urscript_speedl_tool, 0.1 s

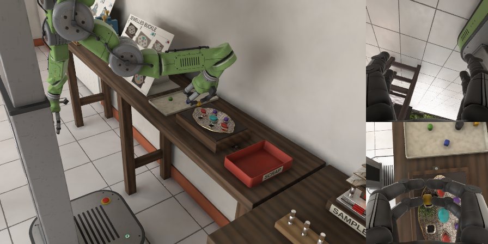R 67 582 1096, -27 85 45, 85 0 52, 1, tips 18 -11 128, 18 7 127, -18 14 131, -18 -14 130. L -651 886 1360, -33 94 -12, 72 17 -67, 126, tips 18 74 147, 18 -74 147, -18 -74 147, -18 74 147. Base. Camera 1478, 2 53 85, 100 -3 0

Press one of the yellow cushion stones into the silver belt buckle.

speedl(in_tool([-0.059, 0.002, 0.049, 0.00, 0.00, 0.00]), a=5) # right
rq_move(252) # right
set_thumb([0.000, 0.000, 0.000]) # right
set_index([0.000, 0.000, 0.000]) # right
set_middle([0.000, 0.000, 0.000]) # right
set_ring([0.000, 0.000, 0.000]) # right
speedl(in_tool([0.001, 0.004, -0.004, 0.00, 0.00, 0.00]), a=5) # left
rq_move(0) # left
set_thumb([0.000, 0.000, 0.000]) # left
set_index([0.000, 0.000, 0.000]) # left
set_middle([0.000, 0.000, 0.000]) # left
set_ring([0.000, 0.000, 0.000]) # left
set_base([0.000, 0.000, 0.00])
